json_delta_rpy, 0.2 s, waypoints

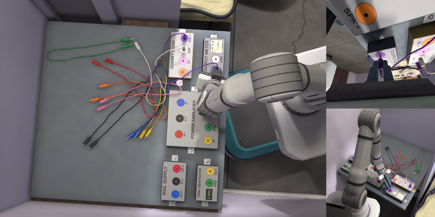R 311 -154 74, -34 -53 -78, 85 -53 0, 11. Base. Camera 551 51 1427, -2 -9 -100, -96 27 -1

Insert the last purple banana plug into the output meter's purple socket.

{"arm": {"position": {"x": 0.4, "y": -0.4, "z": -0.7}, "grip": 0.00}}
